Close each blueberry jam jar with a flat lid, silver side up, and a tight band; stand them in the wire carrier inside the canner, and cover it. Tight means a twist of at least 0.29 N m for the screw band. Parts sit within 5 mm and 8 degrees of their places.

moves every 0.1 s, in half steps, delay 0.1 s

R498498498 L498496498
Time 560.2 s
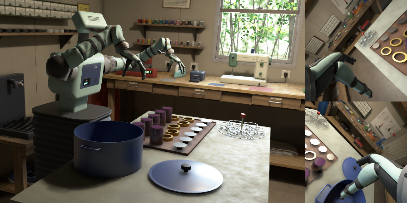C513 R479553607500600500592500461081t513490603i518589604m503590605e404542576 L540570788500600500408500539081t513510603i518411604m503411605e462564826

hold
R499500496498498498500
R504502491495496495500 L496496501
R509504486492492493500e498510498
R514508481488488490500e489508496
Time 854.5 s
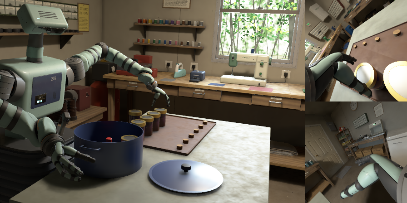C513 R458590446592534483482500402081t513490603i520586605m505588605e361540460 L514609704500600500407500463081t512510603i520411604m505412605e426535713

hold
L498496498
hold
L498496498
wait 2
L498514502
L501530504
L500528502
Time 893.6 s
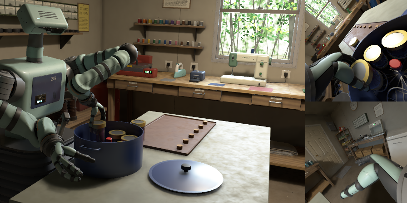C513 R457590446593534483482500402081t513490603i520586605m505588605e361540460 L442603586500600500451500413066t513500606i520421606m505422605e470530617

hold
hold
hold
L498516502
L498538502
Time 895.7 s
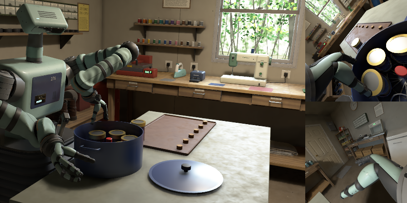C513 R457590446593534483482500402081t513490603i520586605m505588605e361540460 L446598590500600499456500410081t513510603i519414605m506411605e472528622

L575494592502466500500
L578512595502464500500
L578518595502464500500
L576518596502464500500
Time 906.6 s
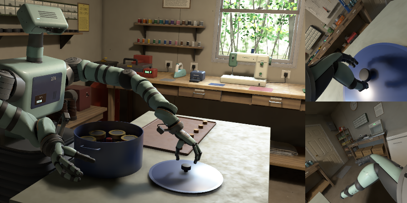C513 R457590446593534483482500402081t513490603i520586605m505588605e361540460 L536623546500600500404500528056t513495605i520426605m505426605e472558612

L497532503
L498522502
L497510503
hold
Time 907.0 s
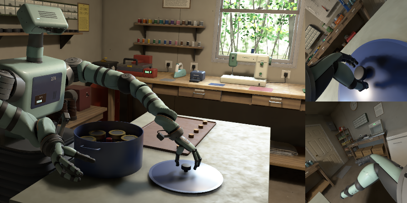C513 R457590446592534483482500402081t513490603i520586605m505588605e361540460 L537630546500600500404500528056t513495605i520426605m505426605e471563610

L497496505
Lt500498500i500503500m500503500
Lt500495500i500506500m500505500
hold
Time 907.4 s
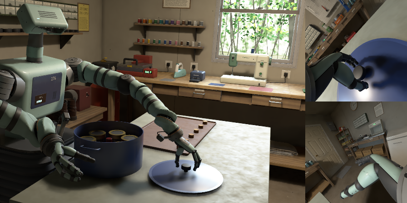C513 R457590446593534483482500402081t513490603i520586605m505588605e361540460 L536631546500600500404500528054t513494605i520428605m505427605e471563610

Lt500495500i500505500m500505500
Lt500496500i500505500m500505500
Lt500496500i500505500m500505500
Lt500496500i500505500m500505500
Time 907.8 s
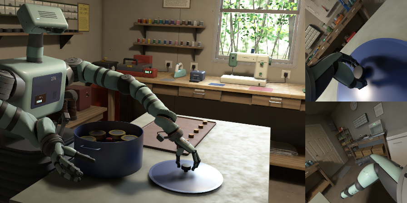C513 R457590446593534483482500402081t513490603i520586605m505588605e361540460 L536631546500600500404500528042t513489605i520434605m505434605e471563610

Lt500496500i500505500m500505500
Lt500496500i500505500m500504500
Lt500496500i500504500m500504500
Lt500501500i500499500m500504500
Lt500499500i500501500m501500500
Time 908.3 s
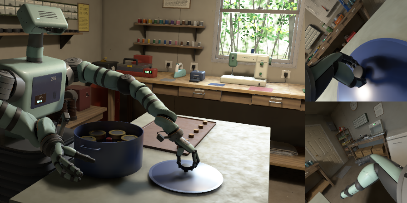C513 R457590446593534483482500402081t513490603i520586605m505588605e361540460 L536631546500600500404500528034t513485605i520439605m505440605e471563610

Lt501488498i499506499m500504499
Lt502477494i499512497m500509497
L497496505
L497488505t501479494i499512497m499511496
L499476504t501479494i499512497
L498458502t501477494i498513497m500512496
L495442503t502474492i498515496m500513495
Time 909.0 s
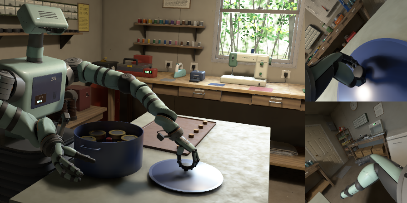C513 R458590446592534483482500402081t513490603i520586605m505588605e361540460 L537629546500600500404500528030t513483604i520440605m505440605e471562610

L495416505t503471491i498516496m500514495
L497398503t503470490
L497390503
L495390505500498500500
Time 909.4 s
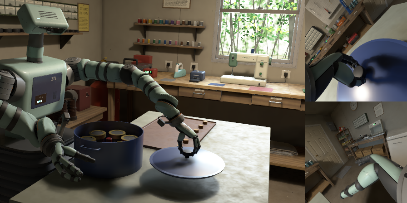C513 R457590446593534483482500402081t513490603i520586605m505588605e360540460 L536613546500600500404500528030t513483605i520441605m505441605e473551614

L482394510500494500500
L460404515500490500500
L433428523500482500500
L415456531500474502500
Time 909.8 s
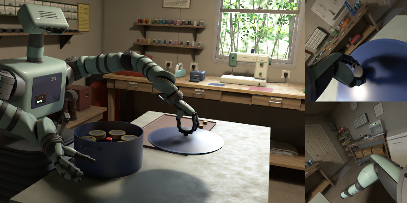C513 R458590446593534483482500402081t513490603i520586605m505588605e361540460 L532591547501600500403500524030t513483605i521441606m505441605e473535618

L407480535500470502500e491454526
L403494534500470502500
L403500534500470502500
L405500533500470502500
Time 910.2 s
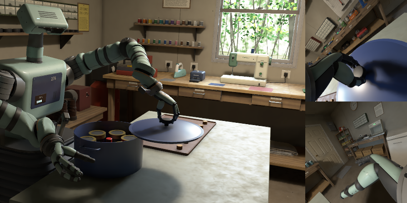C513 R457590446593534483482500402081t513490603i520586605m505588605e361540460 L512587553500600499400501503030t513483605i521441606m505441605e471523625

L405500533502470502500
L403500534502470502500
L403500534500470502500
L403502534500470502500
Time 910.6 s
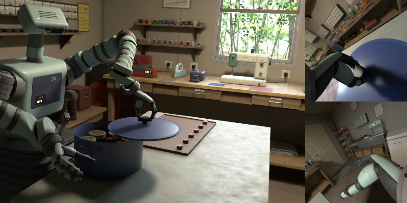C513 R457590446593534483482500402081t513490603i520586605m505588605e361540460 L491588560501600499402500481030t513483605i521441606m505441605e467515626

L403502534502470502500
L404500531502470502500
L412500530502472502500
L424500527500474502500
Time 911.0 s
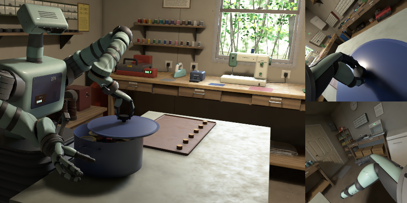C513 R457590446593534483482500402081t513490603i520586605m505588605e361540460 L470589567501600499409500459030t513483605i521441606m505441605e463511622

L445500520500482502500
L466498514500490502500
L483496508
hold
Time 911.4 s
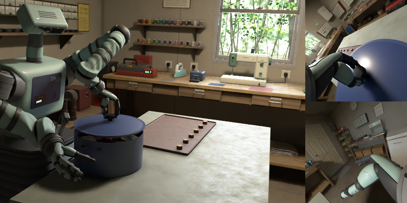C513 R457590446593534483482500402081t513490603i520586605m505588605e361540460 L458589571500600499415500447030t513483605i521441606m505441605e461510619

hold
Lt504470490
hold
hold
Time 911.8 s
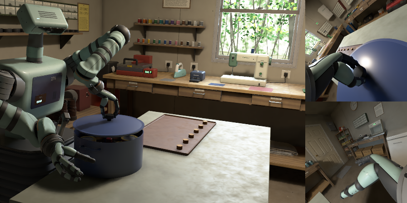C513 R457590446593534483482500402081t513490603i520586605m505588605e361540460 L457590571500600500415500447030t513483605i521441606m505441605e461510618

L498510498
L497524495e510528481
L499522496500498500500e511528483
L500514500e507516492
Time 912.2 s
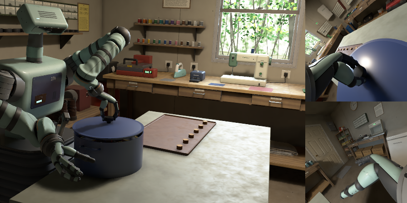C513 R457590446593534483482500402081t513490603i520586605m505588605e361540460 L457593570500600500415500447030t513483605i521441606m505441605e462513617

L499510504e503512493
L497506503e503508495
L497506503e501506494
Lt504471490i497517495
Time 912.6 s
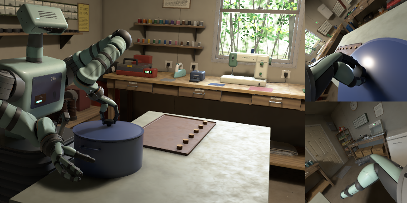C513 R457590446593534483482500402081t513490603i520586605m505588605e361540460 L457595570500600500416500446029t513482605i521440606m505441605e463515615

hold
hold
hold
L498496502
L498486502
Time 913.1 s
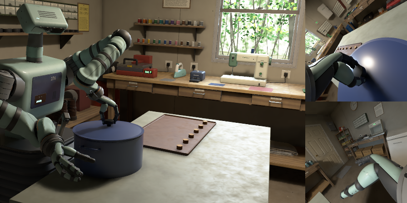C513 R457590446593534483482500402081t513490603i520586605m505588605e361540460 L457595570500600500416500446030t513482604i520440606m505440605e463515615

L498480502
L497476505
hold
hold
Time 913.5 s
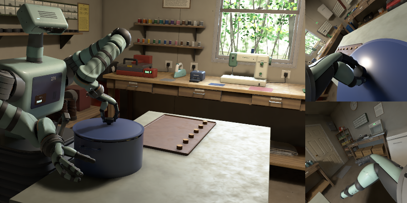C513 R458590446593534483482500402081t513490603i520586605m505588605e361540460 L457593570500600500416500446030t515482605i520440606m505441605e462513616

L498494502
hold
hold
hold
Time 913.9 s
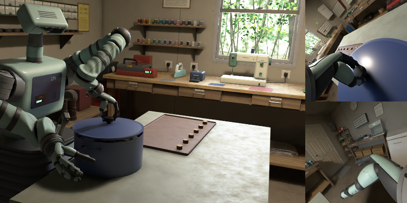C513 R457590446593534483482500402081t513490603i520586605m505588605e361540460 L457592570500600500416500446030t515482605i520440606m505441605e462513617

L499502506
L498510511t501471490
L498510509
L499508504
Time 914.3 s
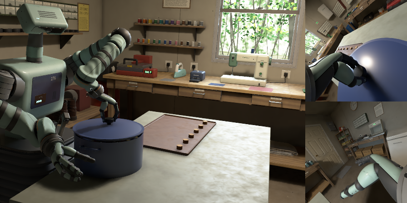C513 R457590446593534483482500402081t513490603i520586605m505588605e361540460 L457594571500600500416500446030t515483605i520440606m505441605e463514617

L498506502
L498504502
hold
hold
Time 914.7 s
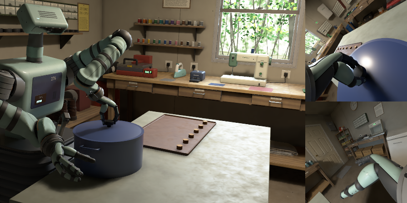C513 R458590446592534483482500402081t513490603i520586605m505588605e361540460 L457596571500600500416500446030t514482605i520440606m505441605e463515616

hold
L499500504t500485496i499509498m500507497
Lt500499500i500500501m500501500
L498500502t500501500i500499500m500499500
Lt500501500i500498500m500498500
Lt500501500i500498499m500498500
Lt500502500i500498500m500497500
Lt500508500i500493500m500492500
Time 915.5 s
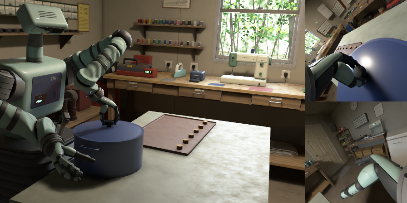C513 R457590446593534483482500402081t513490603i520586605m505588605e361540460 L457597571500600500416500446035t514485605i520437606m505438605e463515616

Lt499510500i500490500m500490500
Lt499507500i500493500
Lt499503500
Lm500499500
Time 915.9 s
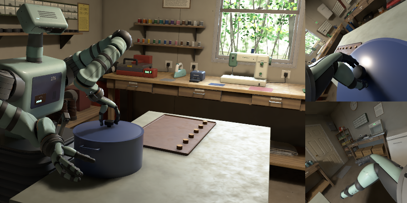C513 R457590446593534483482500402081t513490603i520586605m505588605e361540460 L457597571500600500416500446052t513493605i520429606m505429605e463515616

hold
L499486504t500499500
L499468504
L495450507
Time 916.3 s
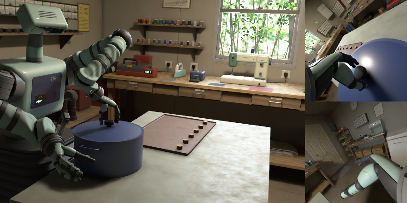C513 R457590446593534483482500402081t513490603i520586605m505588605e361540460 L457595571500600500416500446053t513494605i520428606m505428605e463515616

L490436512
L482434522
L471440537
L467448544
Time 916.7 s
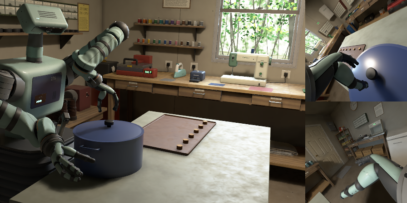C513 R457590446593534483482500402081t513490603i520586605m505588605e361540460 L454582574500600499416500446053t513493605i520428606m505428605e460506622

L465456547
L470464541
L478472531
L486482519
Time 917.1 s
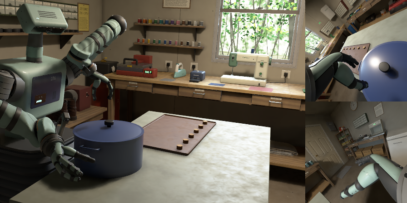C513 R457590446593534483482500402081t513490603i520586605m505588605e361540460 L448573583500600499416500446053t513493605i520428606m505428605e456499631

hold
hold
hold
hold
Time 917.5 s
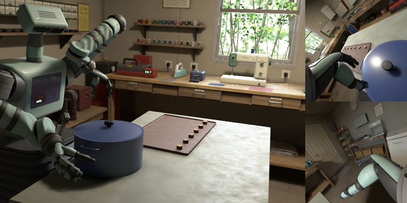C513 R457590446593534483482500402081t513490603i520586605m505588605e361540460 L447572584500600500416500446053t513493605i520428606m505428605e455498633

L497498505
hold
hold
hold
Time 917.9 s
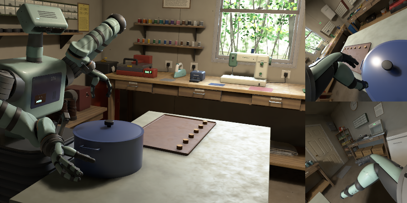C513 R457590446593534483482500402081t513490603i520586605m505588605e361540460 L446572585500600500416500446053t513493605i520428606m505428605e455498633

hold
hold
hold
hold
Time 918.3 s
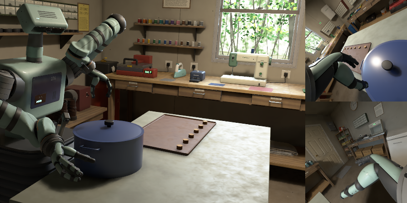C513 R457590446593534483482500402081t513490603i520586605m505588605e361540460 L447572585500600500416500446053t513493605i520428606m505428605e455498633

hold
hold
hold
hold
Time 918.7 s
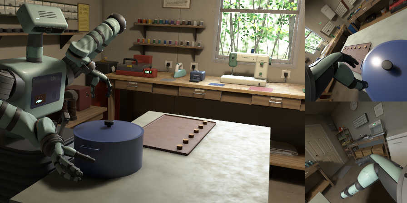C513 R457590446593534483482500402081t513490603i520586605m505588605e361540460 L446572585500600500416500446053t513493605i520428606m505428605e455498633

done
